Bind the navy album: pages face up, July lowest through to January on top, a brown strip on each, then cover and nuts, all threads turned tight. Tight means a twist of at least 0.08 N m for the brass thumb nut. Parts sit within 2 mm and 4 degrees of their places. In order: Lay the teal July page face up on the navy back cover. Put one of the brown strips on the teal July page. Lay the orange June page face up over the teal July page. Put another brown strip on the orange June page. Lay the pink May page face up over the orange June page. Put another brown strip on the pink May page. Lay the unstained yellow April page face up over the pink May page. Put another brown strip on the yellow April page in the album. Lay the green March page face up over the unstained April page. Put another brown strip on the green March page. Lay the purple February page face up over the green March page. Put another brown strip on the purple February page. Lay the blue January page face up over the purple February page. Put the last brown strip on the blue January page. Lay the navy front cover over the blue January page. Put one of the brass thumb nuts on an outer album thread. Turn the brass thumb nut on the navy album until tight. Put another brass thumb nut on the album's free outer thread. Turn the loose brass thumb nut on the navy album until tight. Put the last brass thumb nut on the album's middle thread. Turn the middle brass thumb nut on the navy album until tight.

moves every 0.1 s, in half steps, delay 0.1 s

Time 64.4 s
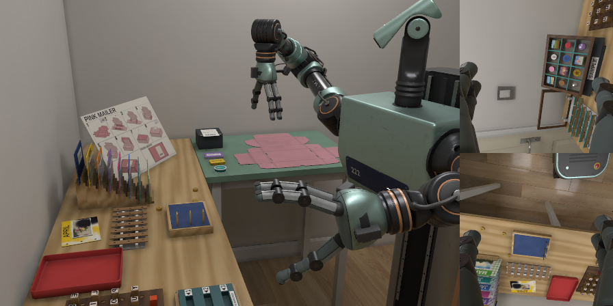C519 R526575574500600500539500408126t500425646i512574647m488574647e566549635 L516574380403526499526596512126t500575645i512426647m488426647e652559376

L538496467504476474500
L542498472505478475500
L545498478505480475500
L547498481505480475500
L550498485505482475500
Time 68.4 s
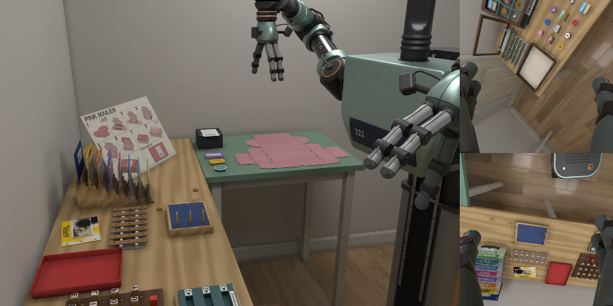C519 R526545574500600500539500408126t500425646i512574647m488574647e570517633 L554548371446581477562557554126t500575645i512426647m488426647e660528380

R502460499e500458500 L503458501e500458500
R503458501e500456500 L503456501e500456500
R503458501e500458500 L503458501e500458500
R503458501e498462501 L503460501e499462498
R503462501e494468502 L503462501e497470497
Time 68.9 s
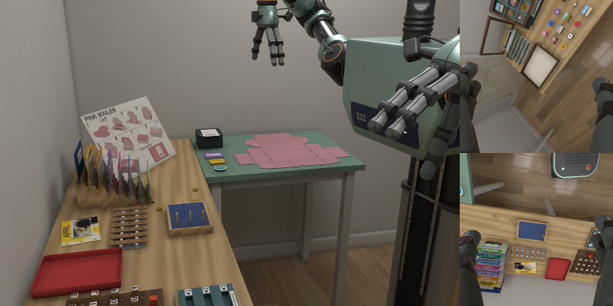C519 R526534574500600500538500408126t500425646i512574647m488574647e570506633 L554537371446581477562557554126t500575645i512426647m488426647e660517380

R503460501e498462501 L501458502e500460500
R503460501e498460501 L503458501e500460500
R503460501e498462501 L503460501e499462498
R503460501e496462501 L503460501e497464499
R503462501e489472504 L503462501e493478492
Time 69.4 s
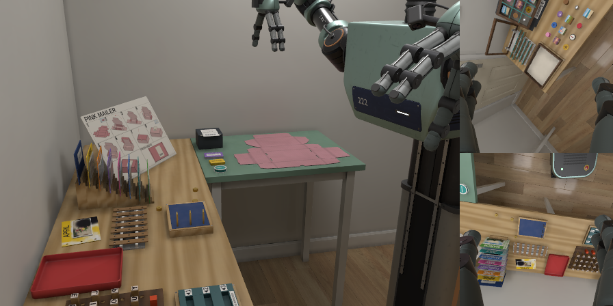C519 R527524574500600500539500408126t500425646i512574647m488574647e570497633 L554527371446581477562557554126t500575645i512426647m488426647e660508380

R503472501e473492508 L503472501e481514479
R500484500e479500507 L501484502e484518482
Re492498502 Le494504495
hold
hold
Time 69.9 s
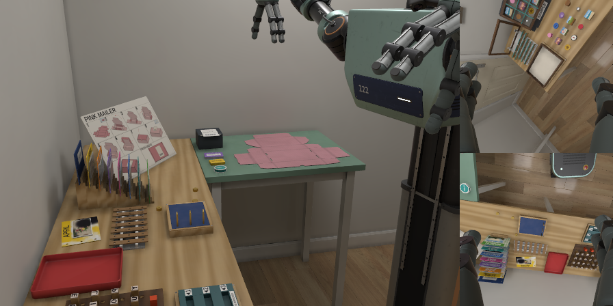C519 R526519574500600500539500408126t500425646i512574647m488574647e566493635 L553522371446581477562557554126t500575645i512426647m488426647e657507377

hold
hold
hold
R501498497498498501500
R500500494496496499500
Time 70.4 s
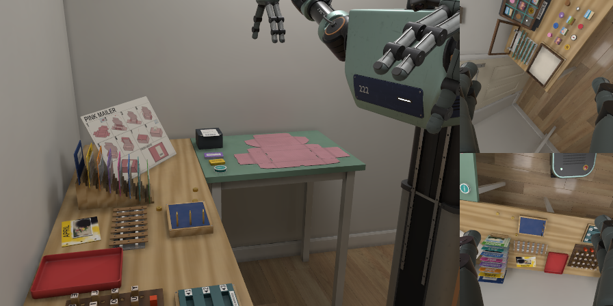C519 R526519574500600500539500408126t500425646i512574647m488574647e566493634 L554522371446581477562557554126t500575645i512426647m488426647e657507377

R500502487493492498500
R498506482490488495500
R497508476486484494500
R494508468482480495500
R494508460477478494500
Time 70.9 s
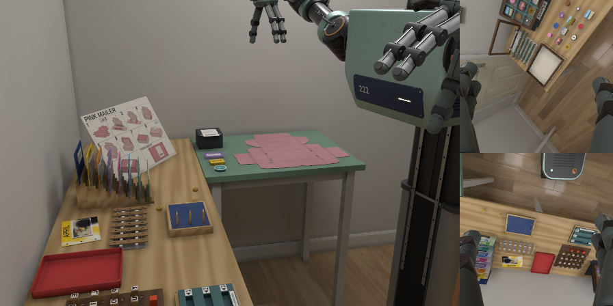C519 R526521569504600491548490413126t500425646i512574647m488574647e564494634 L554522371446581477562557554126t500575645i512426647m488426647e657508377

R496508453473476494500
R497508449469472493500
R495506445464470492500
R496504439460468493500
R496500434456468493500
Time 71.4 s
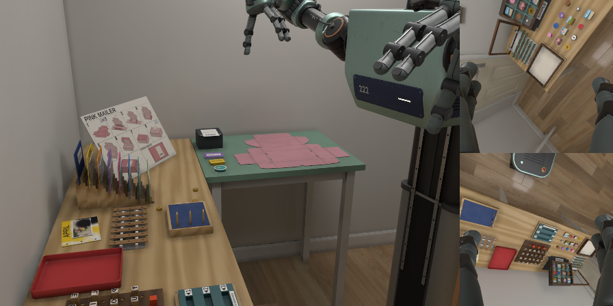C519 R524523555515593467565466432126t500425646i512574647m488574647e556501634 L554522371446581477562557554126t500575645i512426647m488426647e657508377

R498494432452470494500
R496488428446470494500
R495484428442472495500e454568487
R491478430437476494500e455570485
R486472433436480495500e464570484
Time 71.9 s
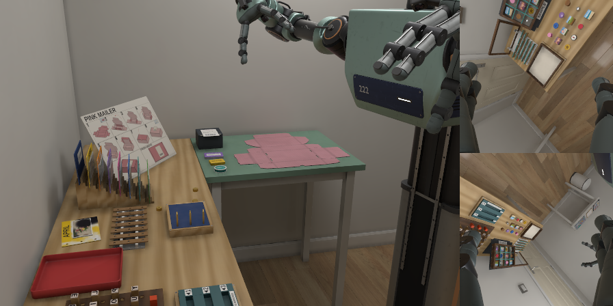C519 R523520535533568435576440475126t500425646i512574647m488574647e546514632 L554522371446581477562557554126t500575645i512426647m488426647e657508377

R480468437434486495500e469572482
R473464441430492497500e475576479
R464460446427500495500
R453460458427508495500
R442466468429516495500
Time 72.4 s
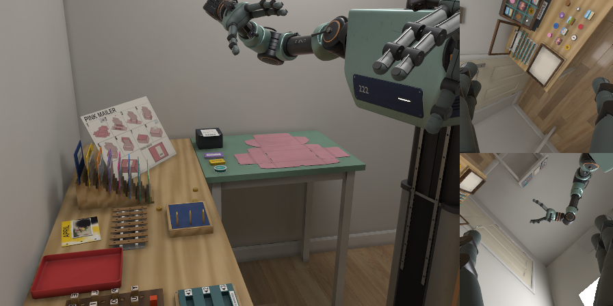C519 R515511519541518410574436521126t500425646i512574647m488574647e538534627 L554522371446581477562557554126t500575645i512426647m488426647e657509377

R426472477430524490500
R414482485433532487500
R402494495438540482500
R393510506442548474500
R386530519449554464500
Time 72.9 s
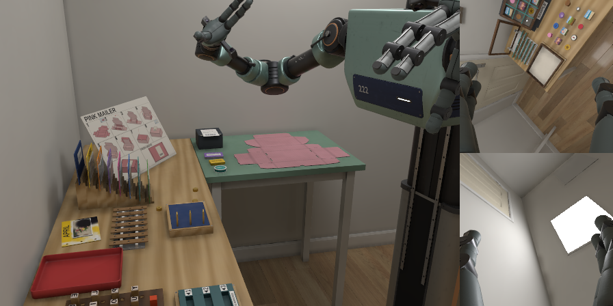C519 R492505515514459410576446536126t500425646i512574647m488574647e539558618 L553522371446581477562557554126t500575645i512426647m488426647e657509377

R385554527456556453500
R386582531465554442500
R398608530476546436500
R407636525486540429500
R424650513494532426500
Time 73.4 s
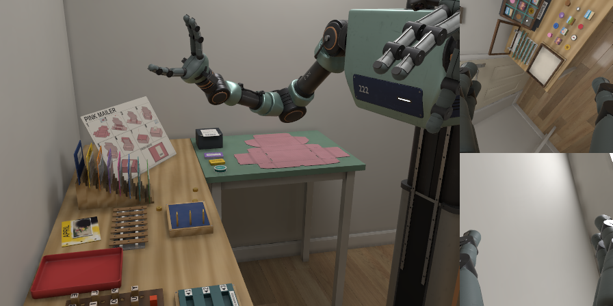C519 R461525522451442435558422524126t500425646i512574647m488574647e551579607 L554522371446581477562557554126t500575645i512426647m488426647e657509377

R442652501501524429500
R457648488503514430500
R467638475505506434500
R477626461504500438500
R489608451506494444500
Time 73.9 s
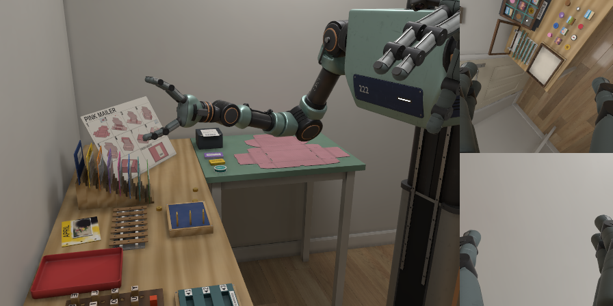C519 R448561521419481444510402518126t500425646i512574647m488574647e562591594 L554522371446581477562557554126t500575645i512426647m488426647e657509377

R497592444507490448500
R503572436509486455500
R502552432513486462500
R498530432520486471500
R492510435524486478500
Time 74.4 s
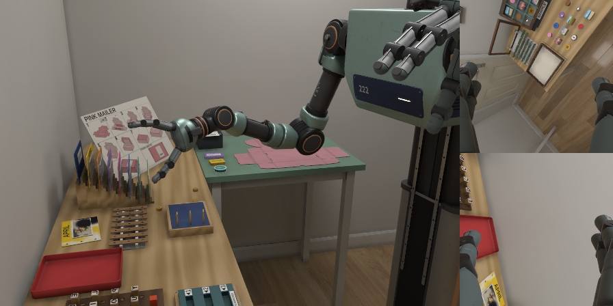C519 R447585505424520438467406510126t500425646i512574647m488574647e560596575 L554522371446581477562557554126t500575645i512426647m488426647e657509377

R489496438526486483500
R490484442527486487500
R494476445527486487500
R500474448527488485500
R507474448524488484500
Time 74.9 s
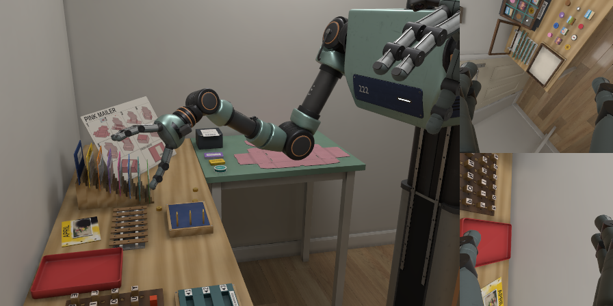C519 R445584487438548437453414481126t500425646i512574647m488574647e547593554 L554522371446581477562557554126t500575645i512426647m488426647e657509377

R511482448521486481500
R517494447519486473500
R523510447517488466500
R528524454512492463500
R527530460508494464500
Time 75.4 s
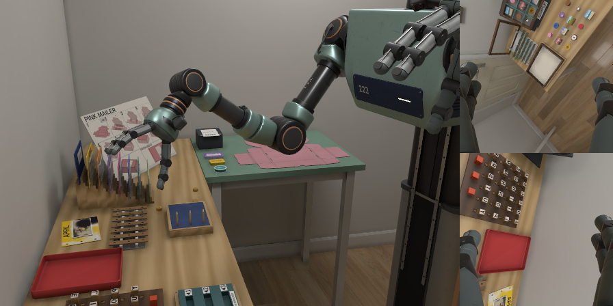C519 R449584472459570442438432461126t500425646i512574647m488574647e537583535 L554522371446581477562557554126t500575645i512426647m488426647e657509377

R529530466508496466500
R530526470508496470500
R530522474508496472500
R529518478507496475500
R528514481506496477500
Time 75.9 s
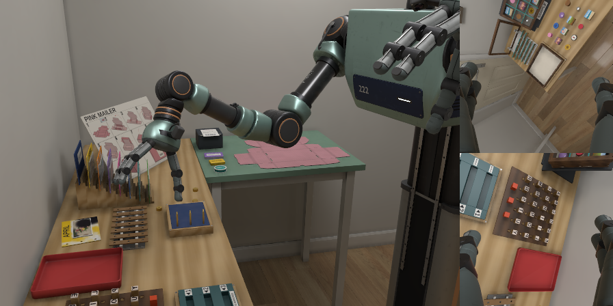C519 R457592464483583446423455454126t500425646i512574647m488574647e533576527 L554522371446581477562557554126t500575645i512426647m488426647e657509377

R528512483506496479500
R525508486507498481500
R522506489506498486500
R520506492505498488500
R517504495503498491500
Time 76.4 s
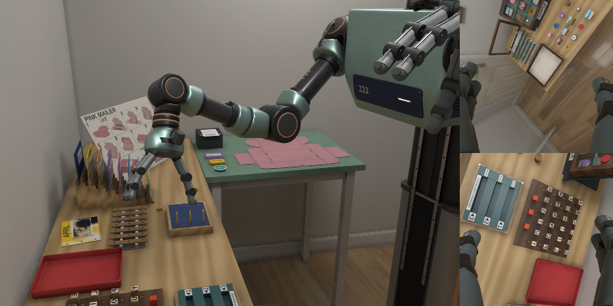C519 R464595459498587451418470450126t500425646i512574647m488574647e531571523 L554522371446581477562557554126t500575645i512426647m488426647e657509377

R513500496504498492500
R508500500503498495500
R504500501
R503498503499500498500
hold
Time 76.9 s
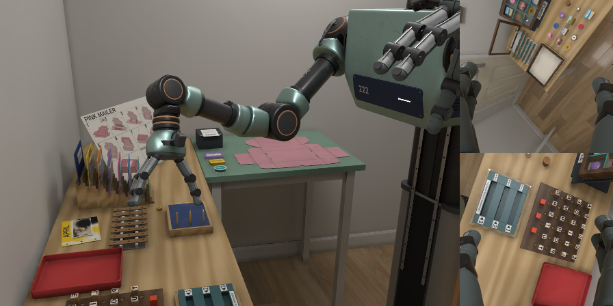C519 R466596458503588453418476449126t500425646i512574647m488574647e531570522 L554522371446581477562557554126t500575645i512426647m488426647e657509377

hold
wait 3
R502496506
hold
hold
hold
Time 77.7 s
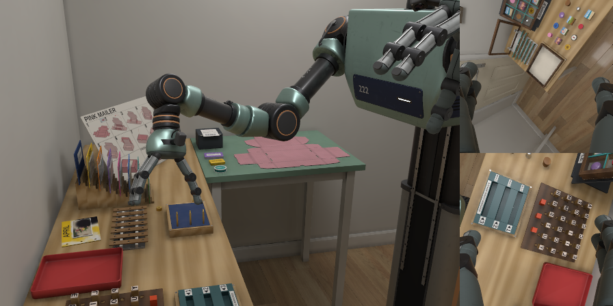C519 R466595458504588453417476449126t500425646i512574647m488574647e531570522 L554522371446581477562557554126t500575645i512426647m488426647e657509377

R501510504t500505500i500495500m500495500 L499520503501500497500t500495500i500505500m500505500
R501522502t500512500i500488500m500488500 L492546500502500493500
R501536502 L487568498503500491500t500495500i500505500m500505500e461570481
R503540501t500510499i500489499m500489499 L485580498505500488500t500498501i500502501m500502501e450602480
R503548501t500507500i500489500m500489500 L484594501507500487500t500485504i500511503m500511503e443610486
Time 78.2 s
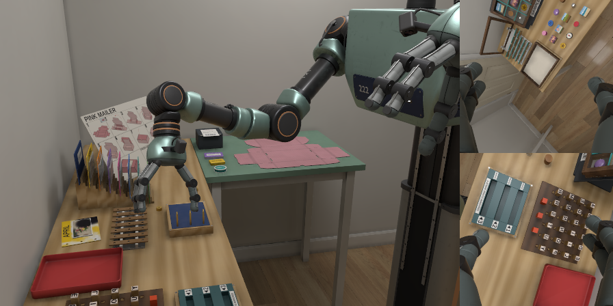C519 R466601458504588453417476449109t500436646i512562647m488562647e531571522 L551533370450584479565552555121t500570646i512432647m488432647e653515375

R501554502t500506500i500489500m500489500 L484606501506500486500t500496501i500504501m500504501
R501556504t500506500i500488500m500488500 L487612506505500484500t500484503i500513502m500513502
R501550504t500506500i500489500m500489500 L491616511505500484500t500506497i500496498m500496498
R501540502t500507500i500488500m500488500 L496618514507500483500t500495500i500504500m500504500
R503530501t500508500i500488500m500488500 L501620516507500481500t500510497i500492498m500492498
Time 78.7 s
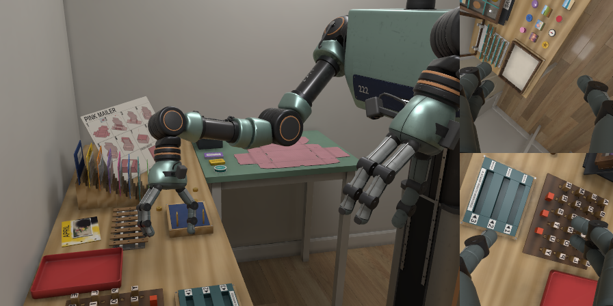C519 R466615458504588453417476449083t500446646i512546647m488546647e533574524 L547562371462591484571540558104t500561648i512439648m488439648e640544375

R503516501t500509500i500488500m500488500 L505616522507500481500
Rt500509500i500488500m500488500 L508616525507498481500
Rt500509500i500488500m500488500 L513614527507498481500
Rt500509500i500488500m500488500 L518612532507500481500
Rt500511500i500487500m500487500 L522612537507500481500
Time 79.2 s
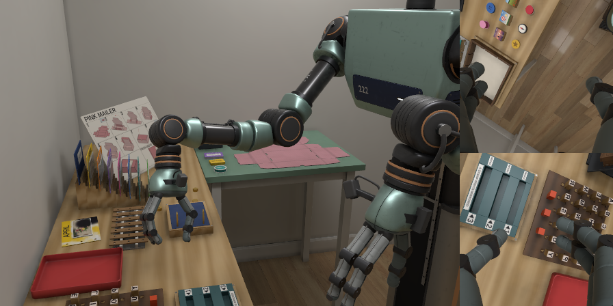C519 R466618458504588453417476449053t500458646i512529647m488529647e534574524 L549593376478597491576523561117t500568646i512433647m488433647e634569387

Rt500512500i500487500m500487500 L525610540507500481500
Rt500512500i500494500m500494500 L526606542509500481500
Rt500513500i500494500m500494500 L525596538507500481500
Rt500513500 L523580533505498484500
Rt500507500i500498500m500498500 L518560526505498488500
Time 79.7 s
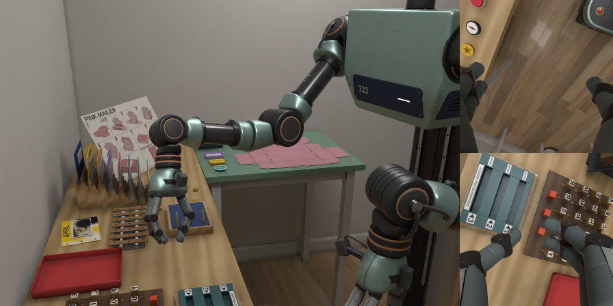C519 R466618458504588453417476449023t500476646i512516647m488516647e534574524 L555621386495600498579505561118t500568646i512433647m488433647e632586404

Rt500509497i500492497m500492497 L511532515503500495500
Rt500504500i500499500m500499500 L505512509
Rt500509497i500493498m500493498
Rt500516493i500488495m500488495
Rt500500501i500502501m500502501
